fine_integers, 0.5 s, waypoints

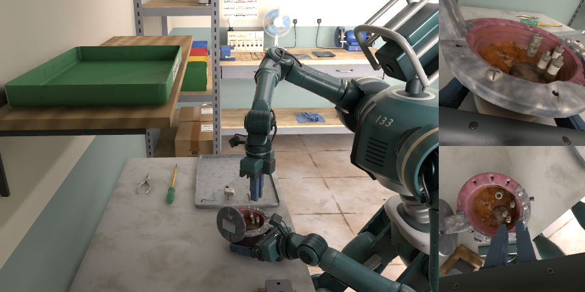R 422 15 154, 0 0 -100, -58 -81 0, 13. L 449 35 24, 70 -65 -29, -68 -74 2, 99. Base. Camera 568 956 703, -4 -92 -39, -100 5 -1
42186,1534,15351,-29891,9620,5,1259,44949,3487,2426,20718,-7916,15253,9879,0,0,0

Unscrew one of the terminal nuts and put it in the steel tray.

41627,3030,14086,-29883,9619,4,1259,44942,3509,2436,20727,-7931,15259,8888,-1,0,0
